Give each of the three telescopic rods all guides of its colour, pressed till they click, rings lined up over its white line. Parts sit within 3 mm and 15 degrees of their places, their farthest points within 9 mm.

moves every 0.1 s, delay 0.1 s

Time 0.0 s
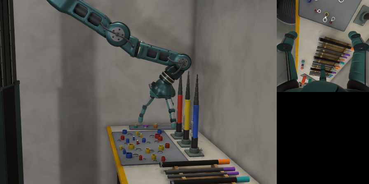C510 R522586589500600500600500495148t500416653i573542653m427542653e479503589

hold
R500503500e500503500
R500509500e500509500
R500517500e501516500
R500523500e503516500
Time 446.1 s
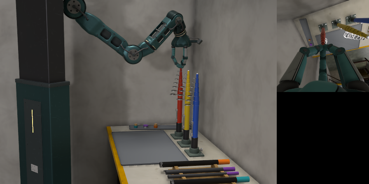C510 R552542696502600501442502419000t500493652i506504652m494503652e491528675

hold
hold
R501506500t500504498i494496497m505497498
R500492501t500505498
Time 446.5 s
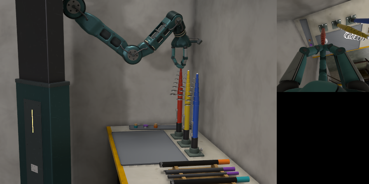C510 R551542696502600501442502419000t500493652i506504652m494503652e491528675

R498482508t500502499i498499499m501499499
R492475517t500497500i503502500m497502500
R485479527t500491500i508504500m492504500
R482487535t500487500i512507500m488507500
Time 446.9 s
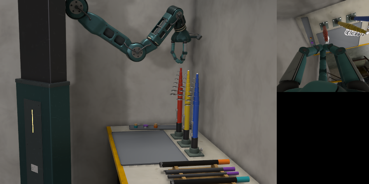C510 R550535701500600500442500419001t500491652i508504653m492504652e494524677

R484494536t500483500i515509500m485509500
R487497532t500487500i513507500m487507500
R491499522t500492500
R494499513m496502501
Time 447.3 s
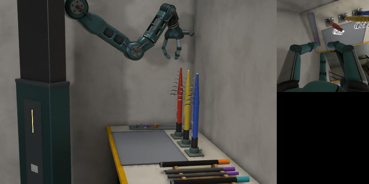C510 R543532716500600500442500419035t500474652i522513652m478513652e492524687

R496499506
hold
hold
hold
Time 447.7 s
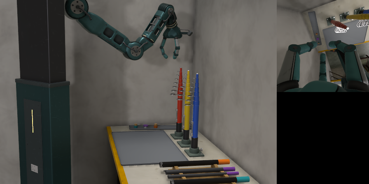C510 R542532718500600500441500419040t500472652i525514652m475514653e491524689

hold
hold
hold
hold
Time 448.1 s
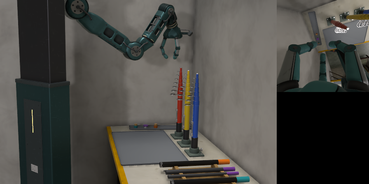C510 R542532718500600500442500419040t500472652i525514652m475514653e491524689

hold
hold
hold
hold
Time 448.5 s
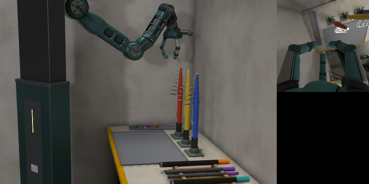C510 R542532718500600500442500419040t500472652i525514652m475514653e491524689

hold
hold
hold
hold
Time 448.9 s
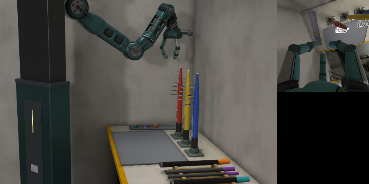C510 R542532718500600500442500419040t500472652i525514652m475514653e491524689

done
